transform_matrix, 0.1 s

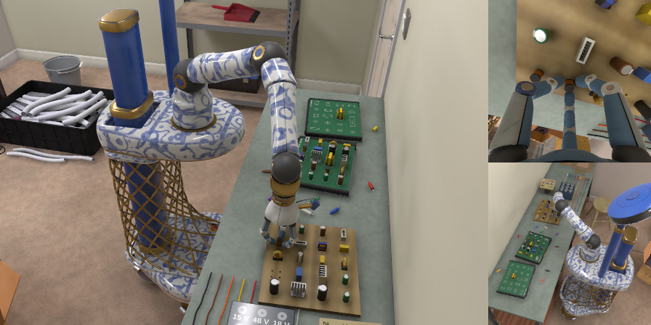R 435 -398 33, -1 0 -100, -10 -99 0, 23, tips 0 -20 147, 17 10 146, -17 9 147. Base. Camera 520 -1237 940, -17 78 -61, 97 22 0
matrix: 0.995 -0.101 -0.005 0.435 -0.101 -0.995 -0.002 -0.398 -0.005 0.003 -1.000 0.033; gripper: 0.023; thumb: 0.000 -0.020 0.147; index: 0.017 0.010 0.146; middle: -0.017 0.009 0.147
base: 0.000 0.000 0.000

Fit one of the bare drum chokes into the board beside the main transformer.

gripper: 0.013; thumb: 0.000 -0.015 0.147; index: 0.013 0.008 0.146; middle: -0.011 0.006 0.147
